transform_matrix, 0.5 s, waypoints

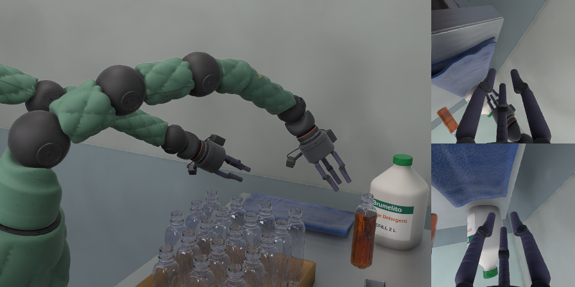R 602 -729 111, 9 -58 -81, 93 34 -13, 33. L 630 -444 99, 59 -65 -49, 81 51 30, 32. Camera -854 -816 621, 92 28 -28, 30 -95 2
right matrix: -0.350 0.932 0.094 0.602 0.741 0.337 -0.581 -0.729 -0.573 -0.134 -0.809 0.111; gripper: 0.033
left matrix: -0.058 0.808 0.586 0.630 0.569 0.509 -0.646 -0.444 -0.821 0.296 -0.489 0.099; gripper: 0.032

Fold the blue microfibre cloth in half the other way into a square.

right matrix: -0.706 0.636 0.312 0.578 0.492 0.758 -0.429 -0.742 -0.509 -0.149 -0.848 0.103; gripper: 0.036
left matrix: -0.277 0.839 0.468 0.678 0.718 0.505 -0.480 -0.257 -0.639 0.203 -0.742 0.142
